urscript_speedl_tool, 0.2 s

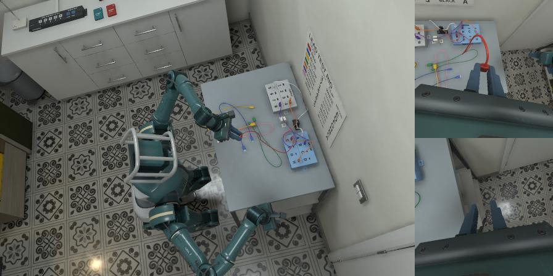R 69 1531 245, 42 90 9, 19 1 -98, 25. L -72 1310 561, 62 78 -13, -14 -5 -99, 15. Base. Camera 1699, -15 91 39, 99 16 0

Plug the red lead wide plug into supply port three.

speedl(in_tool([0.000, 0.000, 0.000, 0.00, 0.00, 0.00]), a=5) # right
rq_move(197) # right
speedl(in_tool([0.088, -0.009, -0.086, 0.04, 0.57, 0.14]), a=5) # left
rq_move(255) # left
set_base([0.000, 0.000, 0.00])
